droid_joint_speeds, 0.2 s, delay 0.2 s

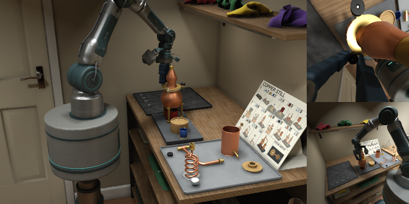R joints -29 27 105 -3 57 -105, 462 225 229, -13 -11 -99, -69 -71 17, 24. Torso joints 272. Base. Camera -52 -1566 825, 23 90 -36, 97 -26 -2

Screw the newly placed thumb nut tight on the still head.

[0.00, 0.00, -0.01, 0.00, 0.00, 0.00, 0.62, 0.000, 0.000, 0.000, 0.00]
